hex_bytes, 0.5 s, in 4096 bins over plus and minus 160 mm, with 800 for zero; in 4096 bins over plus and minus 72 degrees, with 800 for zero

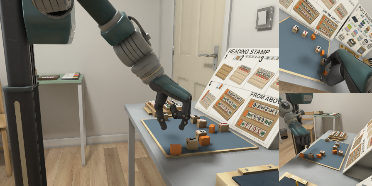R 87 193 537, -1 100 1, 100 1 3, 17, tips 15 24 124, 15 69 125, 6 43 74, -10 40 66, -21 39 60. Base. Camera 263, 0 20 98, 100 0 0

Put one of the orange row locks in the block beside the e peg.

6A780F86B7F87F680FD2D800800800800800800800800800800800800800800800800800800
